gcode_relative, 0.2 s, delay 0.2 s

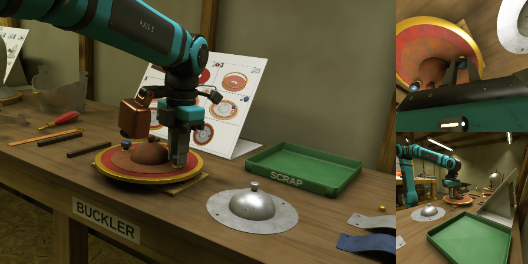R 511 218 60, 0 0 -100, 3 -100 0, 23. Camera 58 -403 342, 61 74 -28, 79 -61 7

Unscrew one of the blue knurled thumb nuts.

G91 G1 X0.1 Y-0.1 Z0.4 A0.2 B-0.1 C-16.4 S38.3
